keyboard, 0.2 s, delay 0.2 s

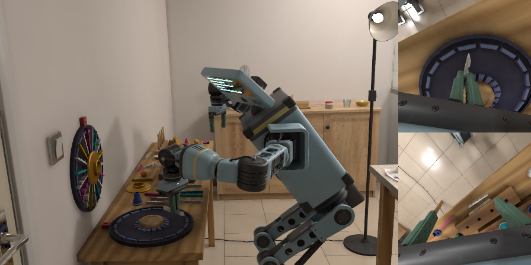R 79 464 2104, 1 100 0, -52 0 -85, 110. L -118 611 1399, 0 100 1, -63 1 -77, 6. Base. Camera 678, -1 23 97, 100 5 0

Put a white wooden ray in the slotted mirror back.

L> a4 f9 s18 e2 x6
